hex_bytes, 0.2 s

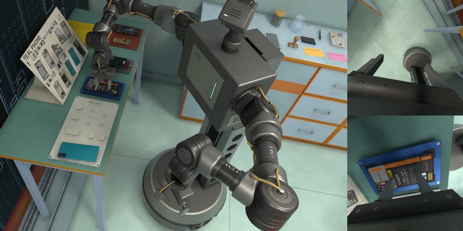R -190 1175 1108, 0 100 0, 99 0 -13, 53. L 147 971 432, 0 100 0, -46 0 89, 110. Base. Camera 2011, 12 77 63, 99 -15 0

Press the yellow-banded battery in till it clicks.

80280580E80080080083B800800800800800800000800800800
